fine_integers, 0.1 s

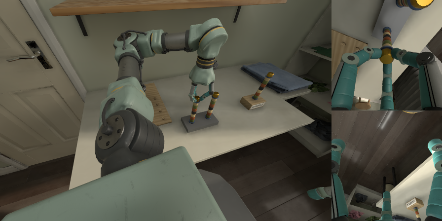R 451 -34 227, 0 0 -100, 0 100 0, 142, tips 0 -82 147, 71 41 147, -71 41 147. L 344 417 194, 0 0 -100, 78 -63 0, 18, tips 0 17 145, 14 -10 145, -16 -8 145. Base. Head 67 46. Camera 56 77 551, 26 64 -72, 92 -38 0
45059,-3354,22684,7,-31392,19,14210,0,-8184,14667,7071,4082,14673,-7070,4080,14674,34445,41670,19353,-28349,-13527,-74,1816,0,1668,14491,1404,-962,14511,-1582,-759,14547,0,0,0,11769,7992

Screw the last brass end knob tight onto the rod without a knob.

45059,-3359,22683,7,-31394,15,14210,0,-8180,14669,7068,4079,14675,-7068,4079,14675,34419,41707,19492,-30354,-8138,-56,2016,0,-1009,12782,-1696,1338,11711,2118,841,11547,-1,3,1,11746,7987
